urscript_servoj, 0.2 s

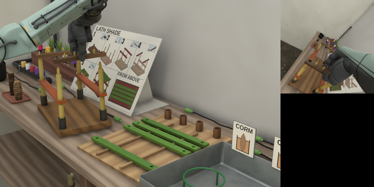R joints 8 45 74 46 -108 -68, 719 55 276, 4 10 -99, 21 97 11, 17, tips 18 37 148, 30 72 150, 8 74 150, -13 52 67. Torso joints 756. Base. Camera 109 -1100 585, 56 76 -33, 80 -60 -1
servoj([0.1473, 0.7797, 1.2992, 0.8003, -1.8791, -1.1795])
rq_move(218)
set_thumb([0.018, 0.037, 0.148])
set_index([0.030, 0.072, 0.150])
set_middle([0.008, 0.074, 0.150])
set_ring([-0.013, 0.052, 0.067])
set_torso([0.756])
set_base([0.000, 0.000, 0.0000])

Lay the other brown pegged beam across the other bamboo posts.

servoj([0.1468, 0.7539, 1.3160, 0.7888, -1.8545, -1.1955])
rq_move(250)
set_thumb([0.020, 0.057, 0.142])
set_index([0.029, 0.062, 0.147])
set_middle([0.007, 0.065, 0.146])
